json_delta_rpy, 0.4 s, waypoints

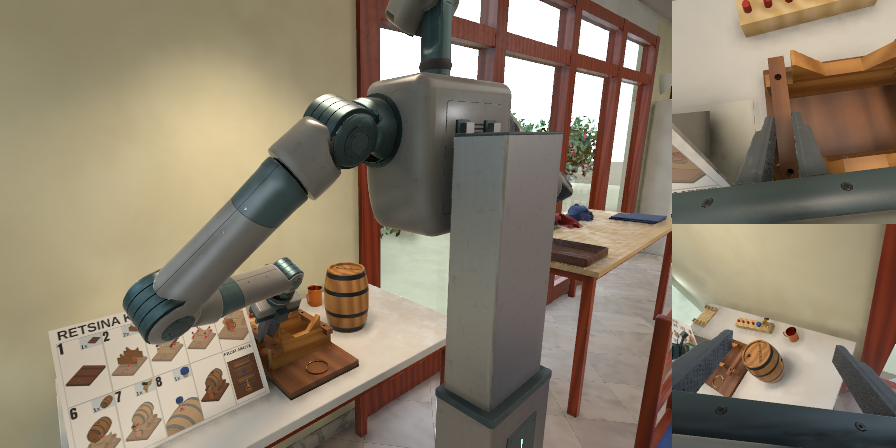R 410 -433 589, 60 54 -59, 36 -84 -40, 128. L 450 225 94, 52 0 -85, 1 -100 0, 21. Base. Camera -463 671 636, 77 -60 -21, -62 -78 -3

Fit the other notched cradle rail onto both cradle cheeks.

{"right": {"position": {"x": 0.0, "y": -0.4, "z": -0.2}, "rotation": {"roll": 0.0, "pitch": -0.1, "yaw": 0.0}}, "left": {"position": {"x": -4.5, "y": 1.3, "z": -2.5}, "rotation": {"roll": -0.2, "pitch": 0.4, "yaw": 0.0}, "grip": 0.00}, "base": {"forward": -0.1, "left": 0.0, "turn_left": 0.0}}
